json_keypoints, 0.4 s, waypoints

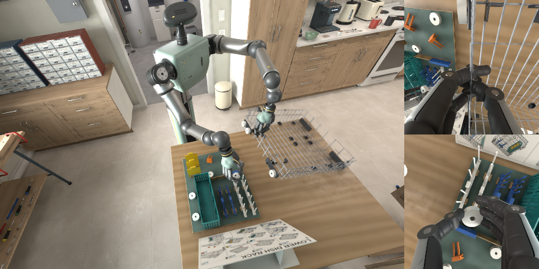R 688 -327 167, 44 -4 -90, -20 -98 -6, 24, tips 0 -21 145, 23 15 145, 0 21 146, -23 21 147. L 655 -43 209, 2 -32 -95, 59 77 -24, 0, tips 0 -14 135, 23 19 134, 0 -20 152, -23 12 140. Base. Camera 914 -732 1014, -49 45 -75, 75 66 -10
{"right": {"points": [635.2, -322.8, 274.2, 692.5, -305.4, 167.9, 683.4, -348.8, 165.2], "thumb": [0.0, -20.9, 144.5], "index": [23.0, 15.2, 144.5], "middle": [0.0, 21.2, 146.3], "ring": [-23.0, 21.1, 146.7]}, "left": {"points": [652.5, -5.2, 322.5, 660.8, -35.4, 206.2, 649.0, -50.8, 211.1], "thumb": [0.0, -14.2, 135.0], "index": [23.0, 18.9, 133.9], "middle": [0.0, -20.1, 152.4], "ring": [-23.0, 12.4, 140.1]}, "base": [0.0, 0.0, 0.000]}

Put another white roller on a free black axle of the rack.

{"right": {"points": [664.2, -317.6, 252.0, 740.5, -275.8, 168.0, 748.4, -304.1, 166.2], "thumb": [0.0, -11.9, 141.5], "index": [23.0, 16.2, 145.6], "middle": [0.0, 13.6, 144.1], "ring": [-23.0, 13.9, 144.6]}, "left": {"points": [652.1, -5.4, 325.3, 660.4, -35.1, 208.9, 648.6, -50.6, 213.7], "thumb": [0.0, -31.5, 120.1], "index": [23.0, 23.9, 130.8], "middle": [0.0, 20.3, 132.8], "ring": [-23.0, 14.8, 138.4]}, "base": [0.1, 0.0, -0.001]}
